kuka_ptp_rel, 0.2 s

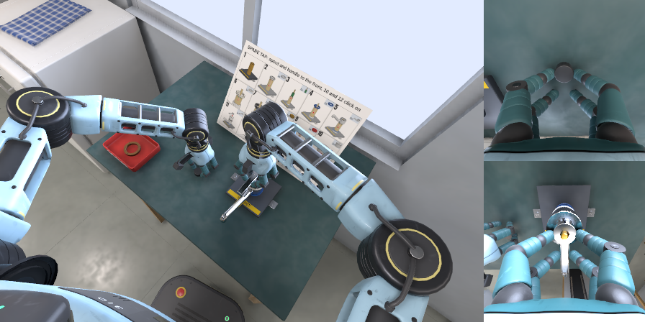R joints 97 16 -100 83 -81 84 -12, 491 -22 144, -2 0 -100, -21 -98 0, 27, tips 18 -21 130, 19 22 131, -19 15 131, -19 -14 131. L joints 89 34 -112 88 -90 68 127, 505 158 17, 0 0 -100, 28 96 0, 24, tips 18 20 132, 19 -21 132, -19 -16 131, -19 17 131. Torso joints 718. Base. Camera 193 -96 757, 46 17 -87, 43 -90 5

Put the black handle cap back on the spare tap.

R: PTP_REL {A1 0.89, A2 -0.01, A3 0.64, A4 -0.14, A5 0.72, A6 1.02, A7 -0.11}
R: GRIP(34.2)
R: SET_thumb({thumb_x -0.1, thumb_y -5.0, thumb_z 0.4})
R: SET_index({index_x 0.0, index_y 4.3, index_z 0.4})
R: SET_middle({middle_x 0.0, middle_y 5.3, middle_z 0.6})
R: SET_ring({ring_x 0.0, ring_y -5.1, ring_z 0.5})
L: PTP_REL {A1 -0.01, A2 0.01, A3 0.03, A4 -0.06, A5 0.06, A6 0.04, A7 -0.26}
L: GRIP(8.0)
L: SET_thumb({thumb_x 0.0, thumb_y -10.3, thumb_z -3.1})
L: SET_index({index_x 0.0, index_y 15.0, index_z -4.9})
L: SET_middle({middle_x 0.0, middle_y 14.3, middle_z -4.9})
L: SET_ring({ring_x 0.0, ring_y -14.3, ring_z -4.9})
